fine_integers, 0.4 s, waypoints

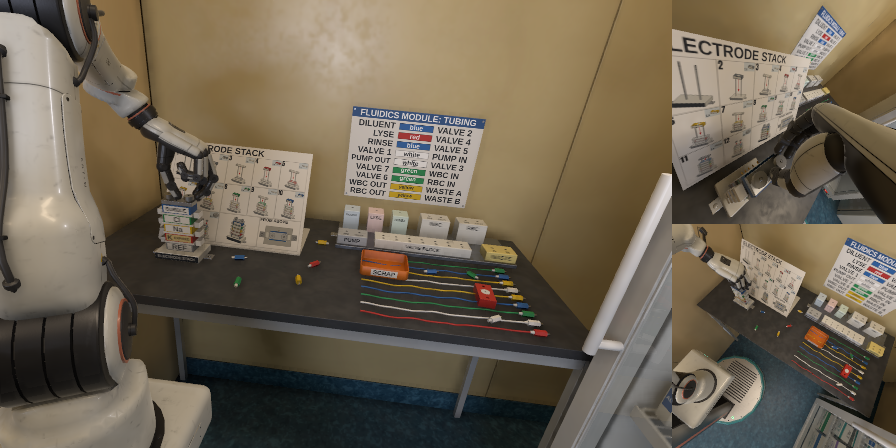R 611 120 181, 0 0 -100, 47 -88 0, 25, tips 22 42 176, 34 87 177, 9 90 178, -14 57 94, -30 56 85. Base. Camera -233 -301 500, 92 4 -39, 8 -99 9
61142,11977,18129,-30476,-7582,-6,2491,2172,4190,17634,3366,8663,17746,856,8960,17758,-1394,5692,9388,-2980,5563,8480,0,0,0

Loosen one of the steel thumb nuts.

61139,11976,18122,-30475,-7581,-6,1424,2129,4739,17636,3365,8095,17777,905,8523,17764,-1409,5671,9428,-2938,5565,8482,5,1,-3
